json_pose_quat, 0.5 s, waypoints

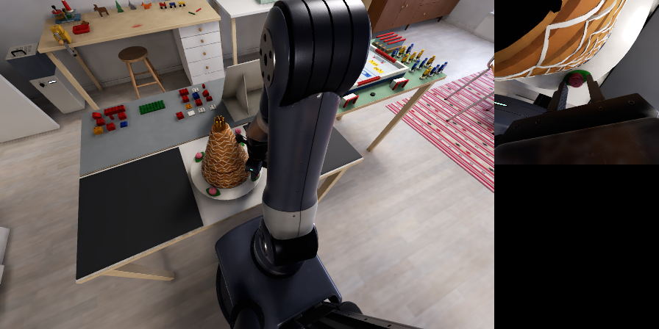R 332 -56 60, 0 0 -100, 68 -73 0, 38. Base. Camera 5 125 694, 50 -22 -84, -40 -92 0
{"arm": {"position": [0.332, -0.056, 0.060], "rotation": [0.001, -0.931, -0.366, 0.001], "gripper": 0.038}, "base": [0.000, 0.000, 0.000]}

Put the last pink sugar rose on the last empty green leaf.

{"arm": {"position": [0.389, -0.090, 0.090], "rotation": [0.003, -0.902, -0.431, 0.002], "gripper": 0.041}, "base": [0.000, 0.000, -0.001]}
